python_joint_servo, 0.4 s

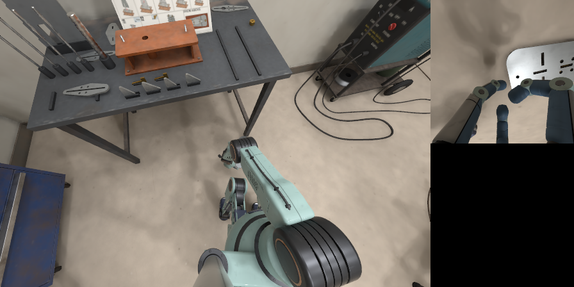R joints -17 103 57 -60 17 138, 354 99 77, 1 -19 -98, 48 -86 18, 10, tips 0 0 146, 17 9 108, -16 10 108. Torso joints 24. Base. Camera 78 213 1242, 37 2 -93, 5 -100 0
arm.servo_j([-0.295, 1.805, 0.993, -1.056, 0.301, 2.404])
arm.gripper.move(0.010)
arm.move_thumb(0.000, 0.000, 0.146)
arm.move_index(0.017, 0.009, 0.108)
arm.move_middle(-0.016, 0.010, 0.108)
torso.move(0.024)
base.move(0.000, 0.000, 0.000)

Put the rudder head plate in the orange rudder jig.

base.move(0.021, 0.064, -0.134)
